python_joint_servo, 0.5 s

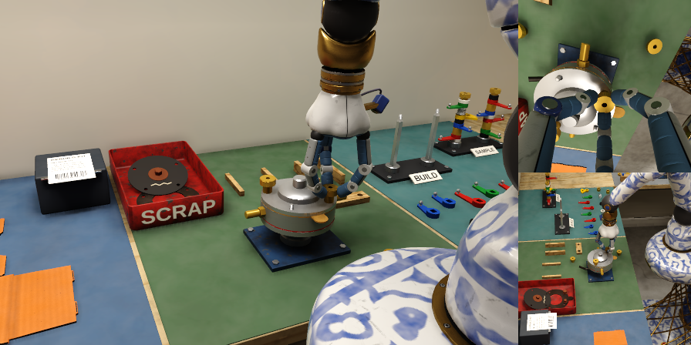R joints -28 23 -46 130 28 37 169, 392 -70 119, 0 0 -100, -89 45 0, 19, tips 0 -18 146, 15 9 146, -16 9 146. Torso joints 573. Base. Camera -65 379 429, 75 -52 -42, -56 -83 3
arm.servo_j([-0.496, 0.401, -0.797, 2.274, 0.492, 0.639, 2.941])
arm.gripper.move(0.019)
arm.move_thumb(0.000, -0.018, 0.146)
arm.move_index(0.015, 0.009, 0.146)
arm.move_middle(-0.016, 0.009, 0.146)
torso.move(0.573)
base.move(0.000, 0.000, 0.000)

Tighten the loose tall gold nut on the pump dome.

arm.servo_j([-0.415, 0.363, -0.698, 2.268, 0.400, 0.631, 2.391])
arm.gripper.move(0.028)
arm.move_thumb(0.000, -0.023, 0.145)
arm.move_index(0.019, 0.011, 0.146)
arm.move_middle(-0.020, 0.011, 0.146)
